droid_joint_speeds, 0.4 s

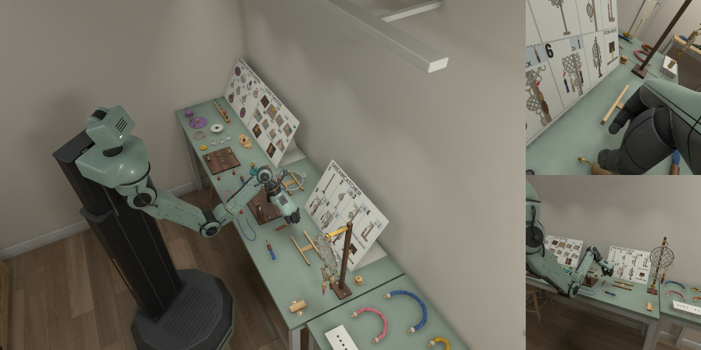R joints -56 27 97 -38 -105 71, 510 431 69, 10 15 -98, 88 -47 2, 15, tips 20 32 149, 20 80 150, 8 52 89, -14 49 80. Torso joints 541. Base. Camera 1050 -619 1519, -39 60 -70, 87 49 -7

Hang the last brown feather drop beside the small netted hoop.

[-0.09, -0.13, -0.07, -0.01, 0.08, 0.22, 0.87, 0.000, 0.000, 0.000, 0.000, 0.000, 0.000, 0.000, 0.000, 0.000, 0.000, 0.000, 0.000, 0.000, 0.000, 0.000, 0.000]
